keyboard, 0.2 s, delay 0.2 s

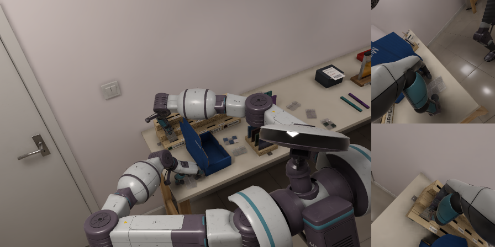R -229 1256 1328, 25 96 -10, -41 20 89, 1, tips 22 45 153, 29 66 155, 6 67 154. L -127 1346 1057, -5 98 17, -96 0 -28, 32, tips 24 -22 137, 24 -94 138, 9 -54 93. Base. Camera 1361, -7 67 74, 99 11 0

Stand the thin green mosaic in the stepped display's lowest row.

R> d2 f1 s3 x1
